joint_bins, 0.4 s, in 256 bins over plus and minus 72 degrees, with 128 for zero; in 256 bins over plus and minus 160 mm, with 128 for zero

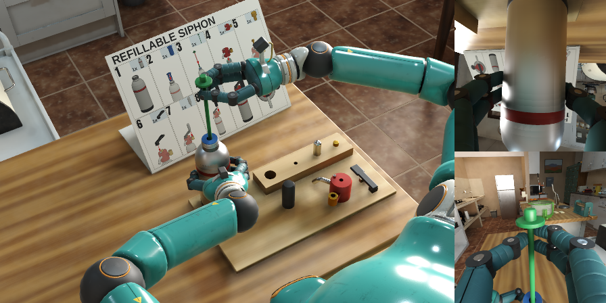R joints 45 85 -28 101 -9 35 -172, 541 -234 1174, 49 87 -1, 87 -49 1, 2, tips 0 -9 146, 12 10 147, -12 10 147. L joints 101 13 -92 87 18 -56 7, 537 -232 959, 74 -51 -44, 56 83 -1, 64, tips 0 45 145, 12 -36 147, -12 -36 147. Torso joints 470. Base. Camera -118 390 1916, 50 -50 -71, -75 -66 -6

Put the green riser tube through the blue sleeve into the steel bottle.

114 115 139 126 113 130 128 0 128 128 128 128 128 128 128 128 128 128 128 128 128 128 128 128 99 128 128 128 128 128 128 128 128 128 127 128 128 128
